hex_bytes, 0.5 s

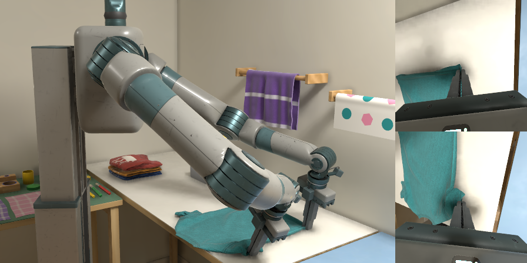R 171 613 1224, -23 89 41, 43 46 -78, 2. L 379 615 1417, -6 96 26, 56 25 -79, 4. Base. Camera 631, 0 20 98, 100 -1 0

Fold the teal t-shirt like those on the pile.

8047E184D800800800F547FF7DB814800800800FFF800800800
